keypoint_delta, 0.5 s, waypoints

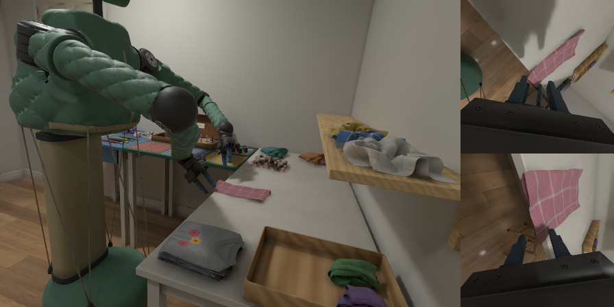R -58 429 1009, 68 66 -32, 60 -75 -27, 46. L 12 352 1162, 11 69 -71, 42 -68 -60, 40. Base. Camera 1213, 2 25 97, 100 -8 0

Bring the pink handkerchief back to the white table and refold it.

R523499493510487495491512504 L450541468529461488515478470 B500500500
